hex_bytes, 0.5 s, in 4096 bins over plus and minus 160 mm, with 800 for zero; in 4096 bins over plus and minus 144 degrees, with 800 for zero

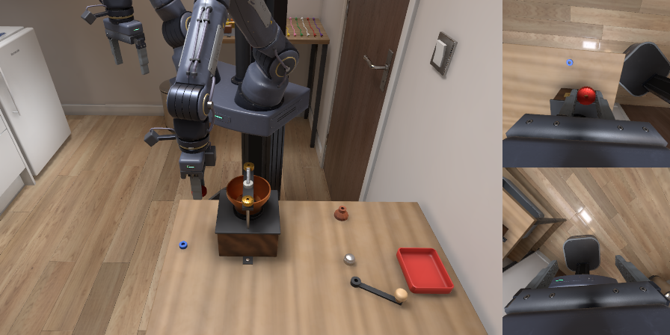R -341 372 971, 0 100 0, -79 0 61, 110. L -122 539 626, 0 100 0, 2 0 100, 34. Base. Camera 1500, 0 61 80, 100 0 0

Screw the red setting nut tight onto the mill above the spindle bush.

8008008008008008000004107242CC8027FF4F1C6C800800800
